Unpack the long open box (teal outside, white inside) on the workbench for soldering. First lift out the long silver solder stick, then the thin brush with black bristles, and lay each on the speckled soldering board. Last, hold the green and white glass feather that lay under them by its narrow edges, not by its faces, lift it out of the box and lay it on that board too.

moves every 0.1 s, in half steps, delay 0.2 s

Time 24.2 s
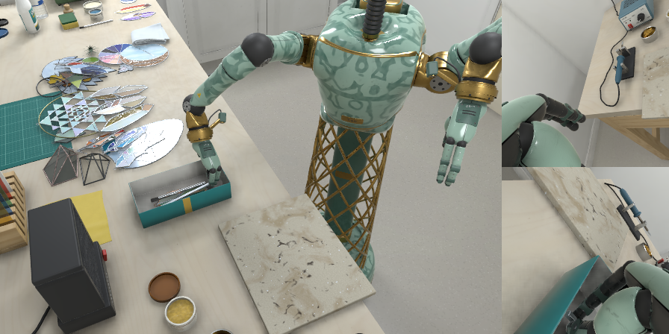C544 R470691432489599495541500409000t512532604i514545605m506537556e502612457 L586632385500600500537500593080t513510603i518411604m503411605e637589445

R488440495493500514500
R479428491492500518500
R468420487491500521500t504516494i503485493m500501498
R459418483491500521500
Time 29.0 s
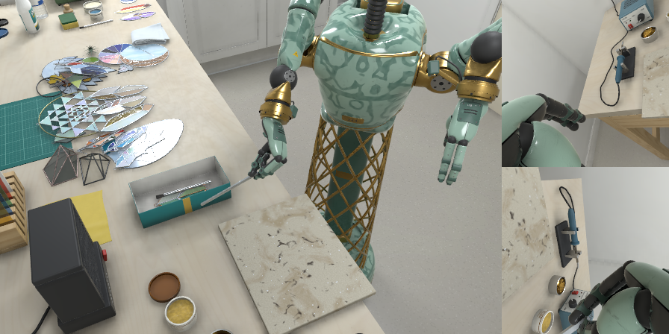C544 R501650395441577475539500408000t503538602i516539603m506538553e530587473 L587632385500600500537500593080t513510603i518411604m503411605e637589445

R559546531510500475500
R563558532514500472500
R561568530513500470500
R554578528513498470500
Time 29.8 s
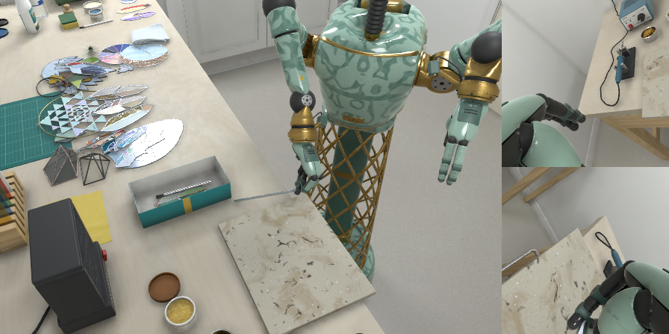C544 R525676405473596489539501408000t502543599i516532600m506538552e513592468 L587632385500600500537500593080t513510603i518411604m503411605e637589445

R508542508506500484500
R505526505503500489500t506503499i500499500
R501520504
R501518504501500496500
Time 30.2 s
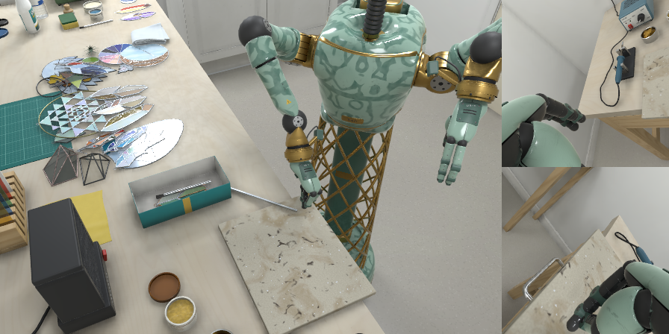C544 R528688407488599495539500408000t508545600i516531600m506538553e501605462 L586632385500600500537500593080t513510603i518411604m503411605e637589445

R499516504501500496500
R499514502501500496500i500499500
R499508502t504495503i499507503m500501498
Rt504492504i499510503m499500500
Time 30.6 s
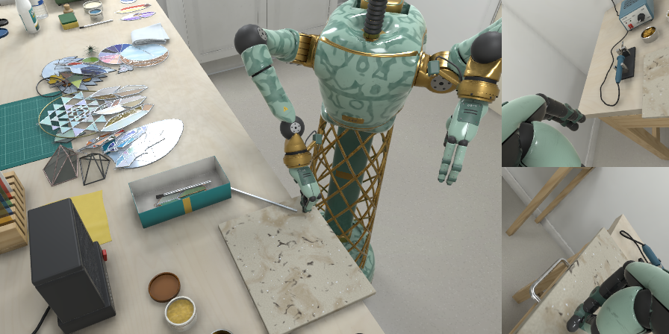C544 R528692407491600497539500408000t508545600i516531600m506538553e498609461 L587632385500600500537500593080t513510603i518411604m503411605e637589445

Rt504493504m500499502
Rm500499504
Rt504494503m500499504
Ri500507504
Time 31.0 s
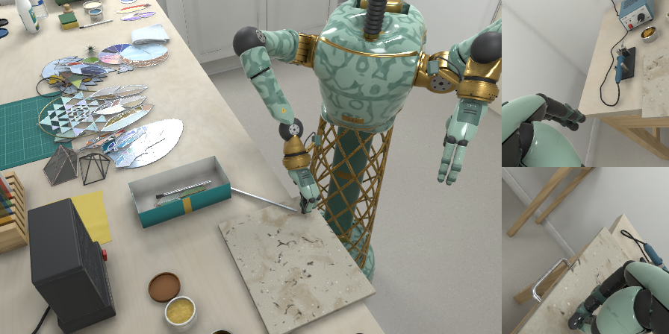C544 R528692407492600497539500408000t508543601i516534600m505538553e497610461 L587632385500600500537500593080t513510603i518411604m503411605e637589445

R497502505t503494503
Rm500500502
Ri501506502
Ri501505502
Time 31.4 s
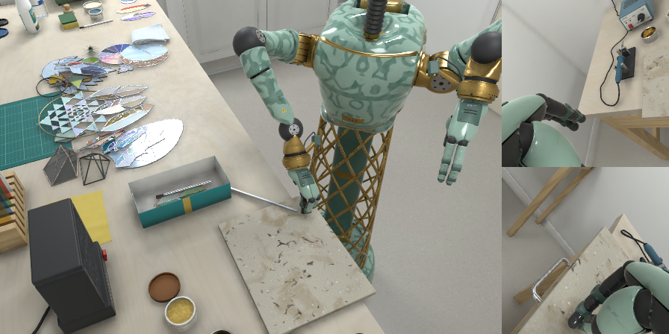C544 R528693407492600497539500408000t507542602i516535601m505537556e497610461 L587632385500600500537500593080t513510603i518411604m503411605e637589445

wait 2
Rt502496501
R499496504i501504502
R499484504
R501472504
R501468504
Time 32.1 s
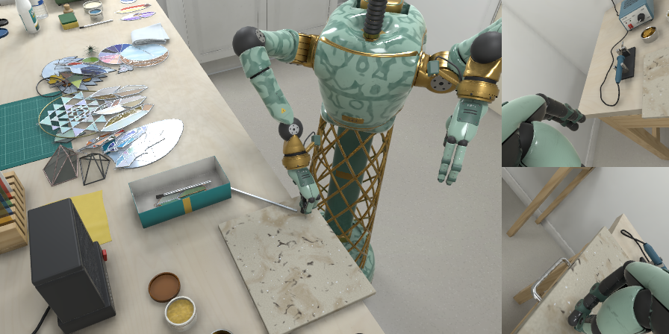C544 R528692407492600497539500408000t508541603i517537602m505537557e497610461 L587632385500600500537500593080t513510603i518411604m503411605e637589445

R499470504
R499484502
R499496502
hold
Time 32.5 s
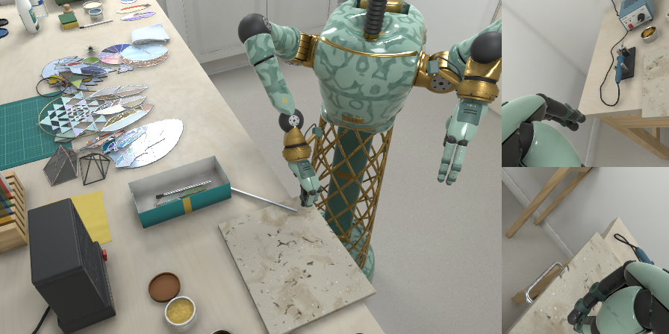C544 R528686407492600497539500408000t508539603i518538603m505537557e501603463 L587632385500600500537500593080t513510603i518411604m503411605e637589445

hold
hold
hold
R501502506
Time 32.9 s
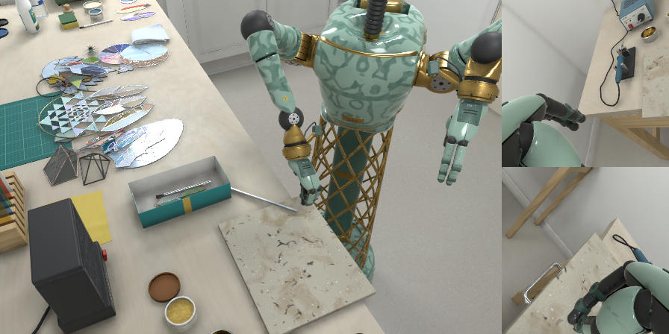C544 R528685407492600497539500408000t508539603i518538603m505537557e502602463 L586632385500600500537500593080t513510603i518411604m503411605e637589445

hold
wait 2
Rt501496502i500505502m500499501
Rt499485504i500516504m500498511
Rt498472504i502532505m499508531
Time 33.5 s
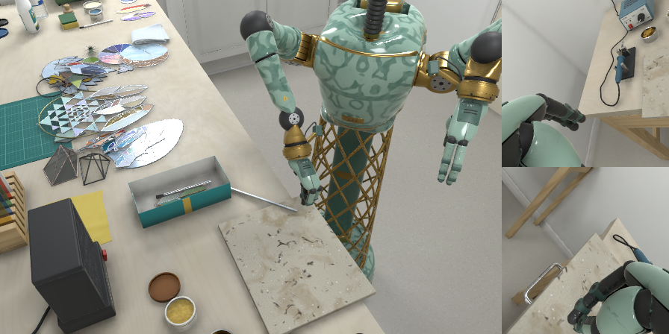C544 R528685407492600497539500408000t508539603i518538603m505537557e501603463 L587632385500600500537500593080t513510603i518411604m503411605e637589445

Rt501459499i502537502m498533544
Rt503466497i502531498m499553535
Rt505478497i500520497
Rt503488497i499511497
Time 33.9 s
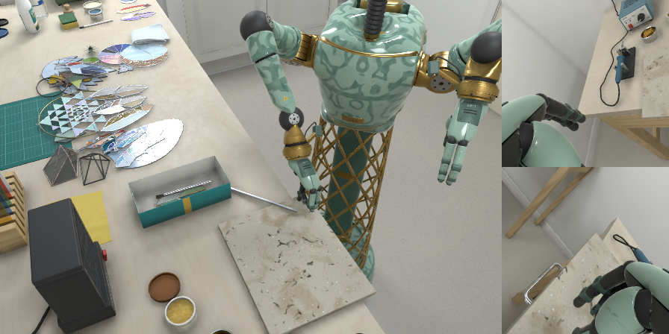C544 R528685407492600497539500408029t507514607i519567608m504543588e501603463 L587632385500600500537500593080t513510603i518411604m503411605e637589445

Ri499506498m500509499
Rt501496499m500504500
hold
R498500507500502500500t501512501i500495500m500491500
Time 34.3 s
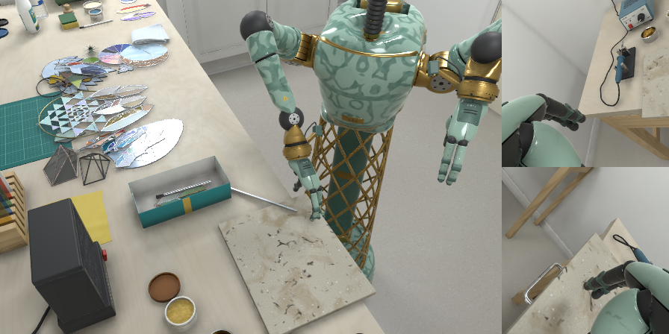C544 R528685407492600497539500408080t511491604i519586605m504588605e501603463 L587632385500600500537500593080t513510603i518411604m503411605e637589445

R492500508500508498500t501517502i499490500m500488500
R484500510499516496500t501514501m500488500
R477500514499522496500t500511500m500488500
R471500517499526496500t500511500i500494499m500488500
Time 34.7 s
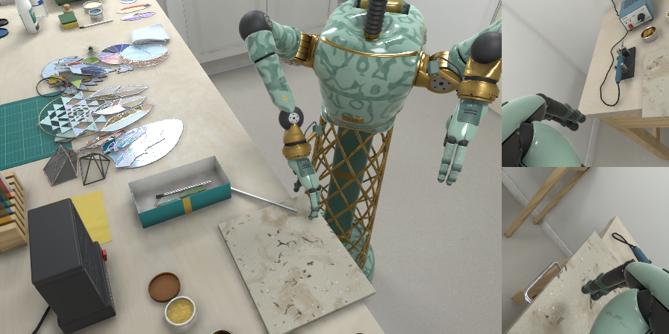C544 R527685408492600497536500407069t512499605i518580607m504582605e500603464 L587632385500600500537500593080t513510603i518411604m503411605e637589445

R469500518501530494500t500512500i500490500m500488500
R467500518501532494500t500511500i500489500m500488500
R466500521499532494500t500510500i500489500m500488500
R468500520499534494500t500503500i500490500m500495500
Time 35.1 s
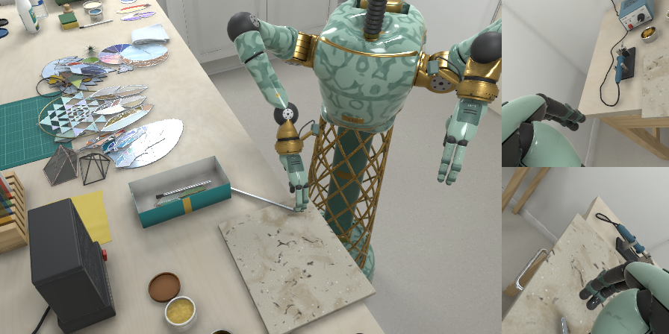C544 R522685410496600498517498401044t512513605i518570606m504568605e493605468 L586632385500600500537500593080t513510603i518411604m503411605e637589445

R467500518501534494500t500504500i500494500m500496500
R467500518501532494500t500502499i500498499
R467500518501532494500t501508498i500496499m500496499
R467500518501534494500t500501500i500498500m500499500
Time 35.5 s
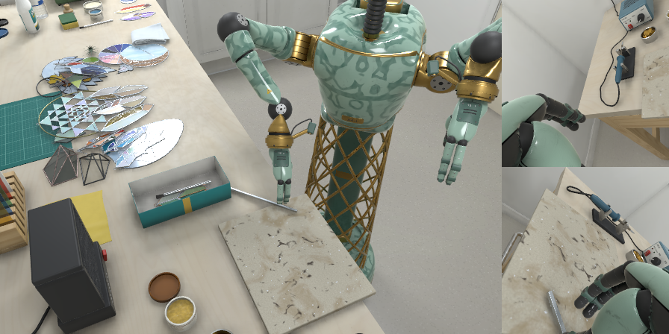C544 R514685414501600498491498400025t512520605i518558606m504558605e488607473 L586632385500600500537500593080t513510603i518411604m503411605e637589445

R467500518499532494500
R469500518499530496500
R475500516501524496500
R482500513501518496500
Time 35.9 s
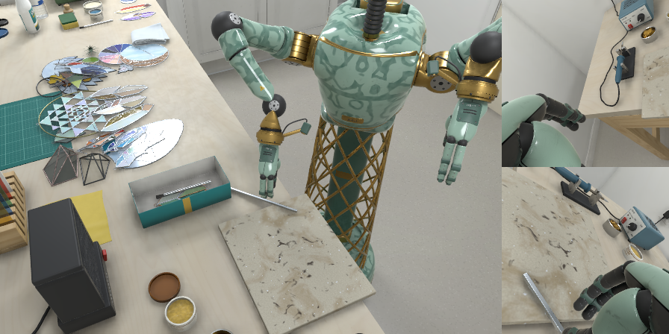C544 R507685418505600496466498406020t513524604i518556605m504556605e484609477 L586632385500600500537500593080t513510603i518411604m503411605e637589445

R488500509500514498500
R493500506500508500500
R497500503500504500500
hold
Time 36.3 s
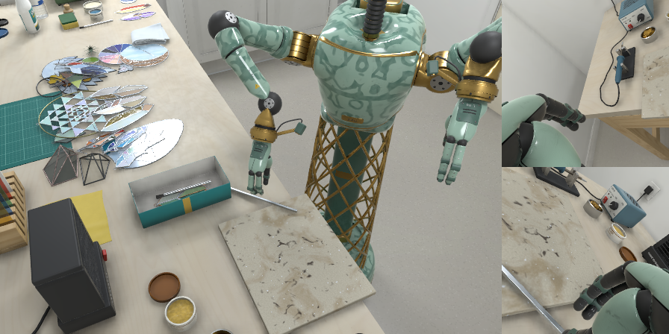C544 R502685420508600496452500412021t512522605i518556605m504556605e482609480 L586632386500600500537500593080t513510603i518411604m503411605e637589445

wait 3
R502498501
hold
hold
R502500501
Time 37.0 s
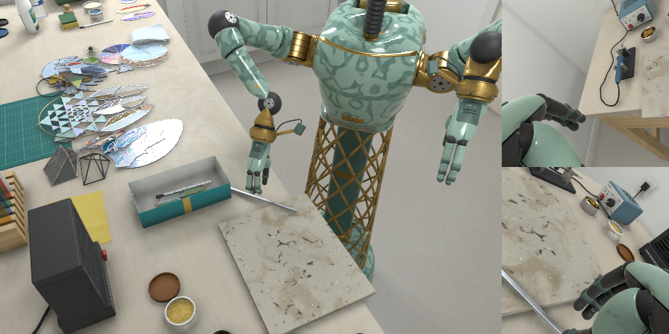C544 R502685420508600496450500413021t512522605i518556605m504556605e482609480 L586632386500600500537500593080t513510603i518411604m503411605e637589445

hold
R500500502
R499508502
R496526499
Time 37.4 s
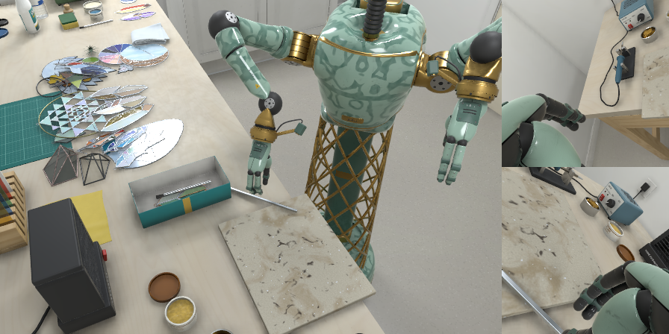C544 R502684420507600496450500413021t512522605i518556605m504556605e482609479 L586632385500600500537500593080t513510603i518411604m503411605e637589445

R495536497
R498532499
R498526500
R500522502
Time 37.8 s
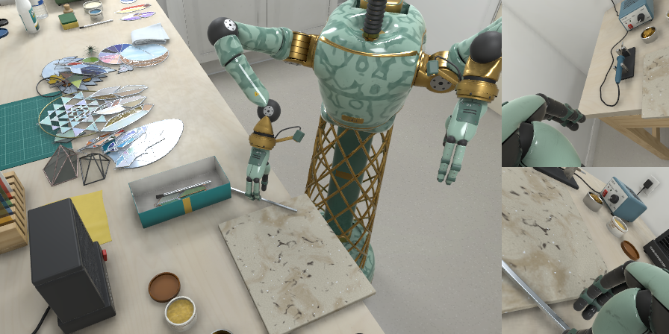C544 R501690419508600496451500413021t512522605i518556605m504556605e482612477 L586632385500600500537500593080t513510603i518411604m503411605e637589445

R501514504
hold
R501502504
hold
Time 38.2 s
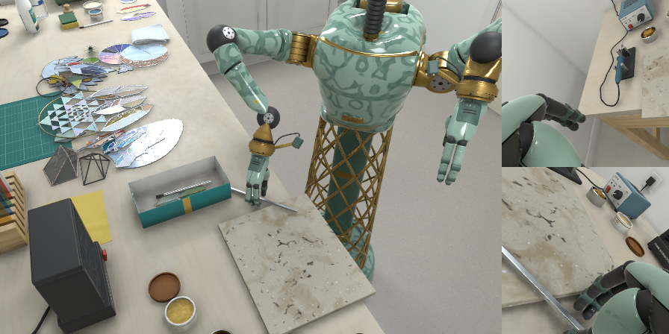C544 R501694419507600496450500413021t512522605i518556605m504556605e481616475 L586632386500600500537500593080t513510603i518411604m503411605e637589445

hold
Rt500506500i500495500m500495500
hold
Rt500506500i500494500m500495500
Rt500506500i500494500m500495500
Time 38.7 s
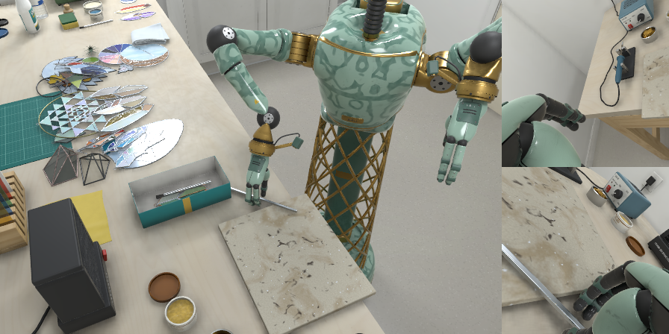C544 R501694419508600496450500413016t513525605i518554606m504554605e481616475 L586632385500600500537500593080t513510603i518411604m503411605e637589445

Rt500505500i500494500m500495500
Rt500506500i500494500m500495500
Rt500503500i500495500m500494500
Rt500503499i500497499m500499499
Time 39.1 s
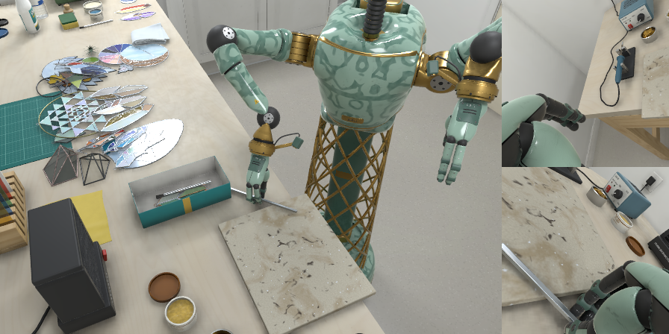C544 R501694419507600496450500413004t513531605i518547606m504548606e481616475 L586632386500600500537500593080t513510603i518411604m503411605e637589445

Rt501508497i499495497m500498498
Rt501512496i499493497m500498498
R500496502t501514495i499492496m500497498
R502488501500500502500
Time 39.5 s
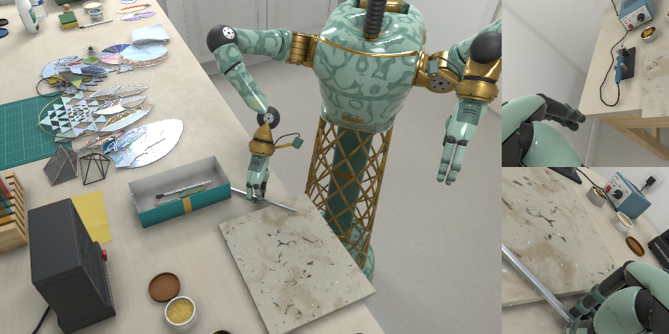C544 R501694419508600496450500413002t513531605i518546606m504546605e481616475 L586632385500600500537500593080t513510603i518411604m503411605e637589445

R504482501503500503500
R506476501503500505500
R508472498504500507500e522470490
R510470498504500509500e528468487
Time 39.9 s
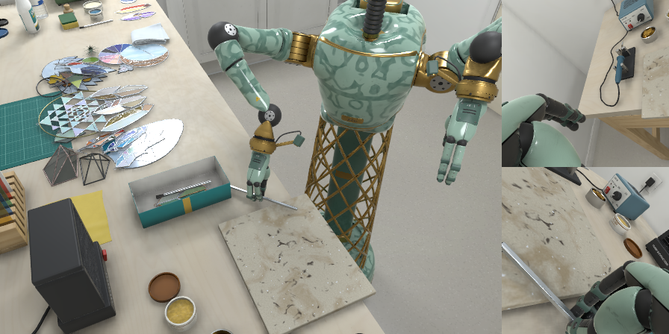C544 R501691419506600497450500413001t512532605i517546606m504547605e482614475 L586632386500600500537500593080t513510603i518411604m503411605e637589445

R510474498504500507500
hold
hold
hold
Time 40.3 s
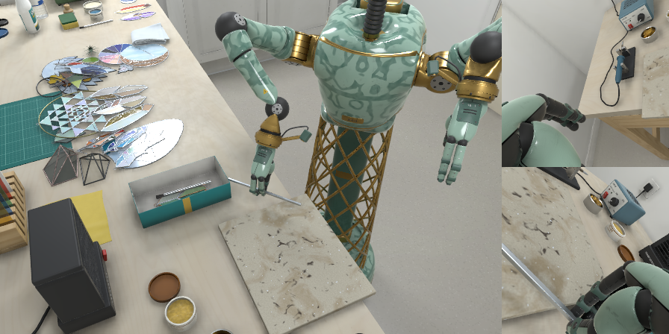C544 R503686418500600500450500413001t512533605i517546606m504547605e487607474 L587632385500600500537500593080t513510603i518411604m503411605e637589445

hold
hold
R514498490500494500500
R529498474500488500500
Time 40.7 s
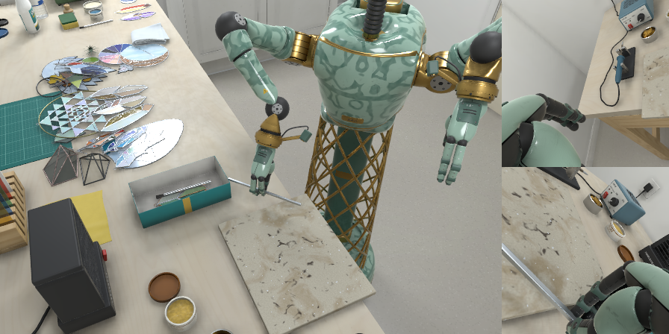C544 R503686418500600500450500413001t512533605i517546606m504547605e487607474 L586632385500600500537500593080t513510603i518411604m503411605e637589445

R532498463500484500500
R529498460498478500500
R520498470498470500500
R506500484500464500500
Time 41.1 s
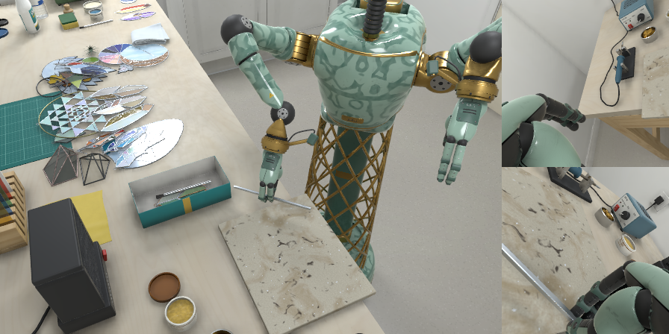C544 R508686411500600500459501409001t512533605i517546606m504547605e490607469 L586632385500600500537500593080t513510603i518411604m503411605e637589445

R497502488498464500500
R495500489498464500500
R495502489500464500500
R495502489500464500500
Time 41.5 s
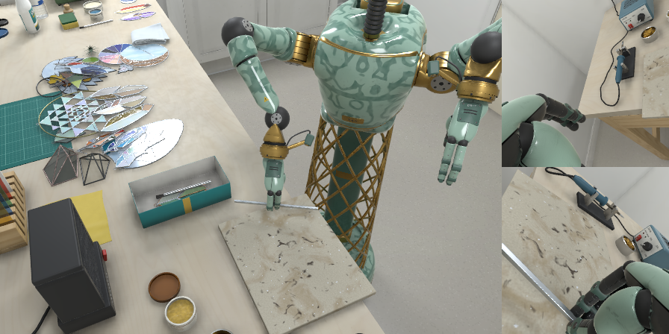C544 R510686407500600500485500401001t512533605i517546606m504547605e490608468 L587632385500600500537500593080t513510603i518411604m503411605e637589445

R495502489500464500500e517496486
R497502486498466500500e494518491
R497502486498466500500
R494504493500466500500
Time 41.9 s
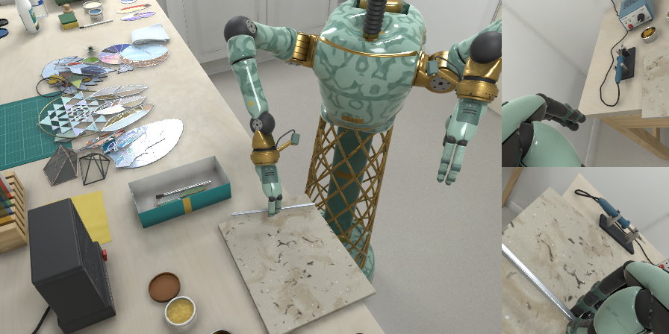C544 R509686403500600500513500401001t512533605i517546606m504547605e492607467 L586632385500600500537500593080t513510603i518411604m503411605e637589445

R493504498500472500500
R496506499498478500500
R500516498498486500500
R501524498
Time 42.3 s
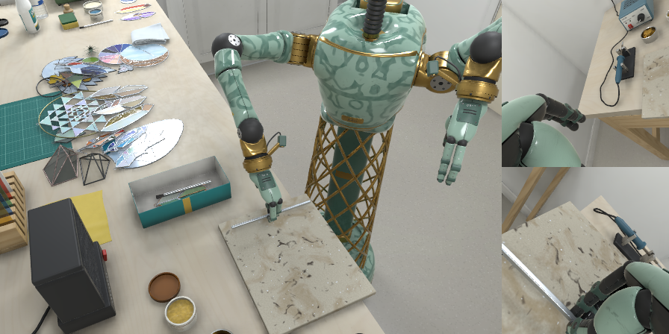C544 R507687400500600500535500406001t512533605i517546606m504547605e484618469 L586632385500600500537500593080t513510603i518411604m503411605e637589445

R502522501
R503516503
R503508503
hold
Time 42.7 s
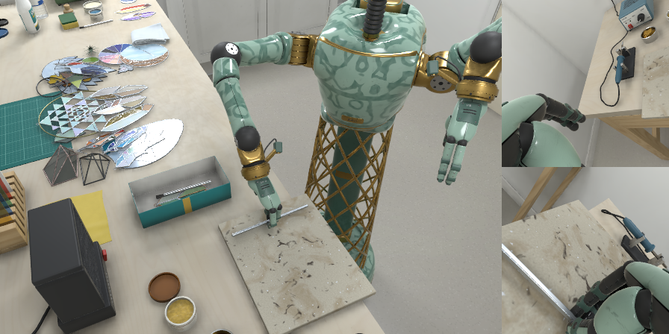C544 R507692400500600500539500408001t512533605i517546606m504547605e483623468 L586632385500600500537500593080t513510603i518411604m503411605e637589445

R501500504
hold
Rt502509497i500493497m500497499
Rt501503499i500497499m500499500
Rt500499500i500501500m500501500
Rt500498500i500502500m500502500
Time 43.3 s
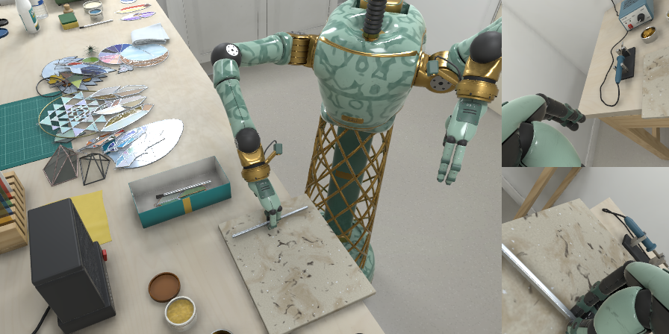C544 R507692400500600500539500408001t512532605i517546606m504547605e483623468 L586632385500600500537500593080t513510603i518411604m503411605e637589445

Rt500497500i500503500m500503500
Rt500496500i500504500m500504500
Rt500490500i500511500m500510500
Ri500509500m500508500
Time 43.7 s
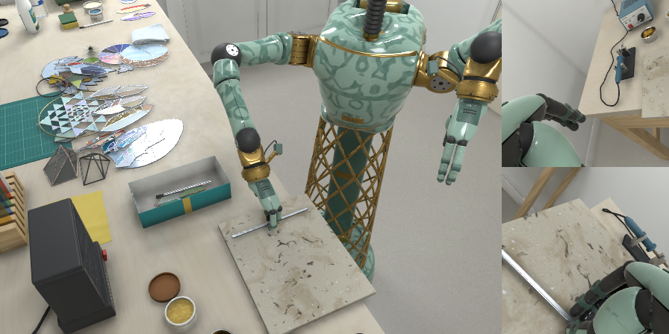C544 R507692400500600500539500408006t512530605i518548606m504549605e483623468 L586632385500600500537500593080t513510603i518411604m503411605e637589445

Rm500505500
hold
Rt501500500
hold
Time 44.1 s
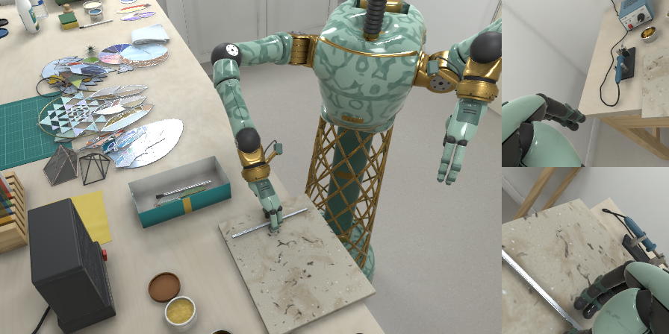C544 R507692400500600500539500408024t512521605i518558606m504558605e483623468 L586632385500600500537500593080t513510603i518411604m503411605e637589445

hold
R503498503
R503496503
R501490504
R501484504
R501478504
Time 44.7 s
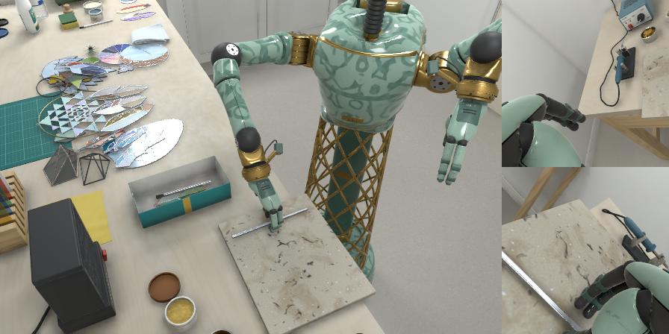C544 R507692400500600500539500408024t513521605i518558606m504558605e483623468 L586632385500600500537500593080t513510603i518411604m503411605e637589445

R501472504
R501466504
R503464503
R503478503
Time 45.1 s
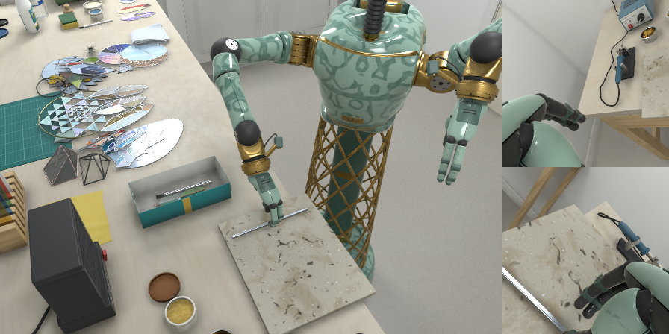C544 R507685400500600500539500408024t513521605i518558606m504558605e483620469 L586632385500600500537500593080t513510603i518411604m503411605e637589445

hold
hold
R501500504
hold
Rt500497500i500504500m500498498
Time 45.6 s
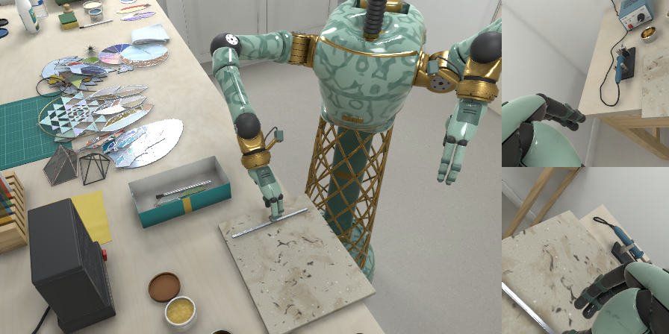C544 R507682400500600500539500408024t513521605i518558606m504558605e483618470 L586632385500600500537500593080t513510603i518411604m503411605e637589445

Rt500488501i499513501m500487490
Rt500477500i497523500m501480475
Rt500473499i496524499m501482467
Rt500479498i496518497m501492472
Rm501498482
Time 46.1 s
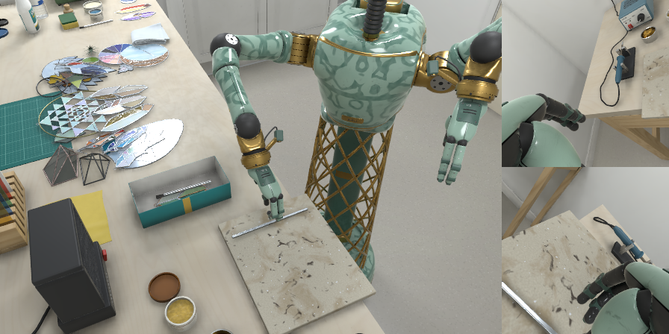C544 R507682400500600500539500408035t513511606i517571607m504545594e483618470 L586632386500600500537500593080t513510603i518411604m503411605e637589445

Rm501500491
hold
R499498504t500506501i500497501m500500498
R490490509t500515501i500489501
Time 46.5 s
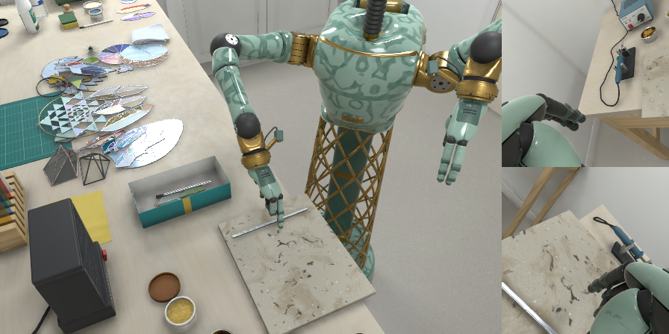C544 R507682400500600500539500408059t513490604i513589604m505536564e483618470 L586632385500600500537500593080t513510603i518411604m503411605e637589445

R477480514t500515501i500489501
R460472522t500512500i500487500
R445470528t500511500i500488500
R431478536499500504500t500513500i500487500
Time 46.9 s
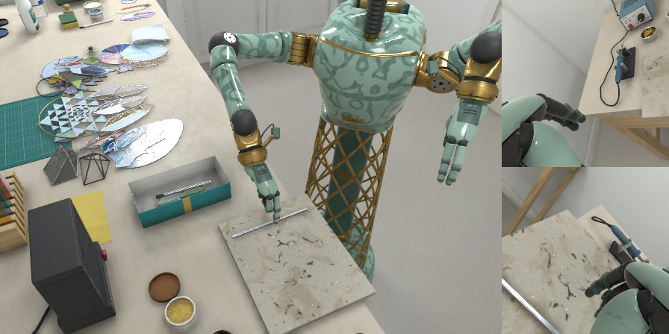C544 R505680401500600500539500408043t513502605i513579605m505536563e482618472 L586632385500600500537500593080t513510603i518411604m503411605e637589445

R421486540497498511500t500513500i500488500
R415496541495498514500t500503500i500494500e477522547
R414502542495500514500t500502499i500496499m500500499
R414504544495500514500i500498500m500501500
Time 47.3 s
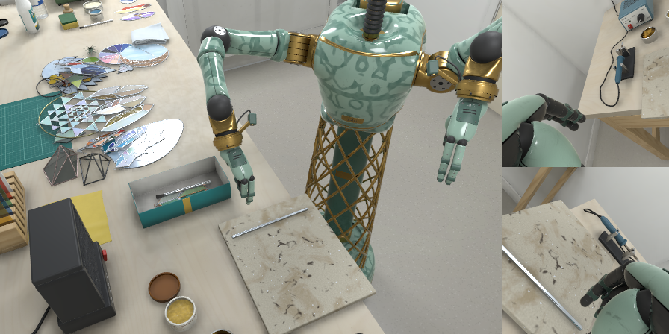C544 R489675408497600498539500408022t513516605i513564605m505536563e476619483 L586632386500600500537500593080t513510603i518411604m503411605e637589445

R415502541495500514500t500503500i500496500m500501500
R417502541497500513500t500503500m500500501
R421502540497498511500t500501500i500499500
R432500533497498511500t500505499i500495499m500500499
